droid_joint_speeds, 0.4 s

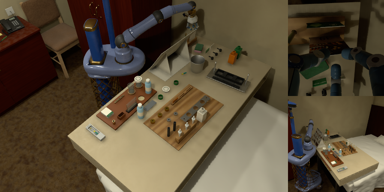R joints -23 59 26 43 -18 67 16, 631 384 1027, 15 21 -97, 90 37 22, 23, tips 0 -20 147, 17 9 147, -17 10 147. Torso joints 578. Base. Camera 484 -1623 2332, -11 66 -74, 99 11 -5

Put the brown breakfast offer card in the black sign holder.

[0.02, 0.08, -0.03, 0.14, -0.01, -0.20, 0.00, 0.84, 0.000, 0.000, 0.000, 0.000, 0.000, 0.000, 0.000, 0.000, 0.000, 0.000, 0.000, 0.000, 0.000]
